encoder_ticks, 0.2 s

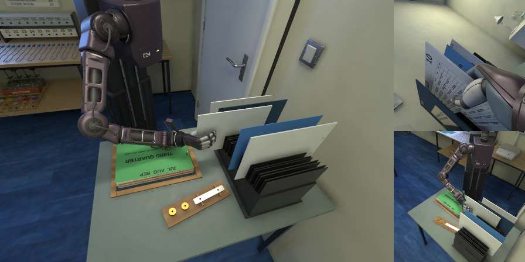R joints 21 39 -69 93 76 50 51, 480 -60 175, 46 86 23, 84 -51 19, 13, tips 13 27 105, 18 52 105, 3 52 105, -11 53 102, -23 54 92. Torso joints 738. Base. Camera 703 -518 660, -39 61 -70, 81 59 6
2286,2495,1267,3100,2914,2620,2633,13,13,27,105,18,52,105,3,52,105,-11,53,102,-23,54,92,738,0,0,2048

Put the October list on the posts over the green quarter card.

2287,2493,1267,3098,2914,2619,2634,3,13,33,105,17,47,105,3,47,105,-11,49,102,-23,49,92,738,0,0,2048
